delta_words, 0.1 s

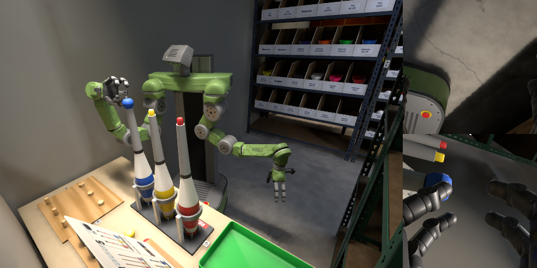R -320 193 774, 74 -14 -66, 13 -93 34, 33, tips 18 -25 146, 18 24 146, -18 24 146, -18 -23 146. L 376 809 862, 0 100 0, 0 0 -100, 126, tips 18 74 147, 18 -74 147, -18 -74 147, -18 74 147. Base. Camera 1341, -2 45 89, 100 5 0

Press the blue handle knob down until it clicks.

R right 1 up 6 tipaway 8 tipright 3 close 11t500507499i500491498m500491498r500509498 L right 0 tipaway 0 B500500500
